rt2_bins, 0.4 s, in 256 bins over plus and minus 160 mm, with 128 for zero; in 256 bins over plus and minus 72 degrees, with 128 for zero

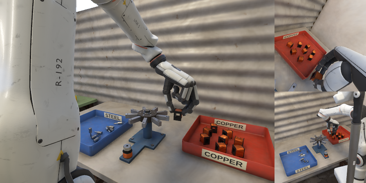R 564 62 194, -1 1 -100, 37 -93 -1, 25, tips 22 43 176, 33 90 178, 9 90 178, -14 61 80, -31 60 72. Base. Camera 33 -207 414, 71 66 -24, 67 -74 -3

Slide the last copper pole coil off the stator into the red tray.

0 175 91 82 128 128 119 235 128 128 128 128 128 128 128 128 128 128 128 128 128 128 128 128 128 128
